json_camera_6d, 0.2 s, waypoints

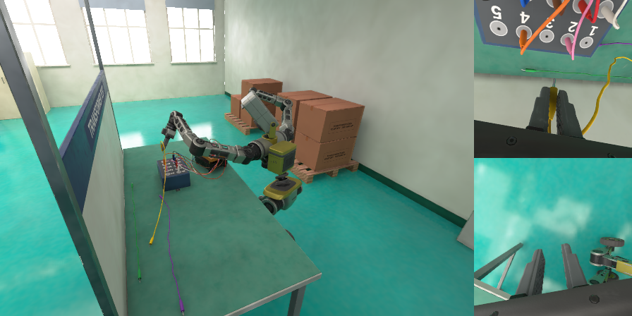R 143 -365 2022, 8 79 61, 88 23 -41, 24. L -456 -64 1465, -39 92 3, 44 21 -87, 11. Base. Camera 858, 2 -89 -46
{"right": {"position": [0.143, -0.365, 2.022], "rotation": [0.461, -0.572, 0.678, 0.884, 0.229, -0.408], "gripper": 0.024}, "left": {"position": [-0.456, -0.064, 1.465], "rotation": [0.810, 0.332, 0.484, 0.436, 0.213, -0.875], "gripper": 0.011}, "base": [0.000, 0.000, 0.000]}

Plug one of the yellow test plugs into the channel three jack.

{"right": {"position": [0.143, -0.364, 2.022], "rotation": [0.461, -0.572, 0.678, 0.884, 0.229, -0.408], "gripper": 0.024}, "left": {"position": [-0.454, -0.044, 1.480], "rotation": [0.652, 0.270, 0.708, 0.645, 0.294, -0.706], "gripper": 0.000}, "base": [0.000, 0.000, 0.000]}
